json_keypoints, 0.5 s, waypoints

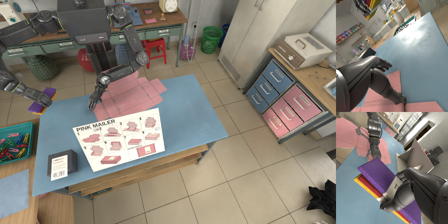R 492 -326 1011, 0 0 -100, 42 91 0, 51, tips 13 5 105, 17 68 105, 3 69 105, -10 68 102, -23 70 92. L 450 -101 838, 10 -14 -99, -58 79 -17, 81, tips 14 5 104, 18 -89 104, 3 -89 105, -10 -90 102, -24 -88 86. Base. Camera 1207 122 1777, -49 22 -84, 32 94 6
{"right": {"points": [491.1, -326.5, 1130.7, 476.6, -358.8, 1010.6, 506.4, -294.2, 1010.7], "thumb": [13.2, 4.7, 104.5], "index": [17.4, 68.3, 105.4], "middle": [2.9, 68.7, 105.0], "ring": [-10.4, 68.0, 102.0], "little": [-23.4, 70.0, 91.9]}, "left": {"points": [438.1, -84.6, 956.6, 420.9, -61.3, 829.8, 479.7, -141.1, 847.0], "thumb": [13.8, 4.5, 103.9], "index": [17.6, -89.1, 104.2], "middle": [3.4, -89.5, 105.2], "ring": [-10.5, -89.9, 102.2], "little": [-23.6, -88.1, 85.6]}, "base": [0.0, 0.0, 0.000]}

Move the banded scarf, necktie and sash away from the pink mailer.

{"right": {"points": [491.5, -326.3, 1131.1, 480.1, -351.9, 1011.1, 503.6, -300.9, 1011.1], "thumb": [12.2, 22.7, 102.5], "index": [17.3, 58.0, 104.3], "middle": [3.4, 64.5, 104.7], "ring": [-10.1, 65.3, 102.4]}, "left": {"points": [462.9, -18.4, 955.7, 444.8, 3.9, 828.8, 509.7, -71.0, 846.3], "thumb": [10.8, 6.0, 103.5], "index": [17.6, -89.1, 104.4], "middle": [3.4, -89.3, 105.3], "ring": [-10.6, -90.7, 101.9], "little": [-23.5, -88.1, 85.7]}, "base": [0.0, -0.1, 0.000]}
